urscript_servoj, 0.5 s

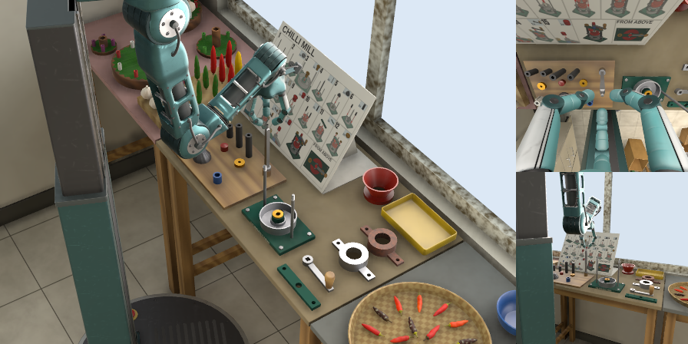R joints -30 2 117 31 -92 135, 342 216 209, 0 0 -100, -11 -99 0, 28, tips 0 -22 152, 20 11 152, -19 11 152. Torso joints 791. Base. Camera 38 -1448 1590, 12 72 -68, 99 -17 0
servoj([-0.5202, 0.0295, 2.0396, 0.5459, -1.5996, 2.3493])
rq_move(206)
set_thumb([0.000, -0.022, 0.152])
set_index([0.020, 0.011, 0.152])
set_middle([-0.019, 0.011, 0.152])
set_torso([0.791])
set_base([0.000, 0.000, 0.0000])

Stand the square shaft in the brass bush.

servoj([-0.5191, -0.0045, 1.9207, 0.5487, -1.4707, 2.2682])
set_index([0.019, 0.012, 0.152])
set_middle([-0.019, 0.012, 0.152])
set_base([0.000, 0.000, -0.0004])
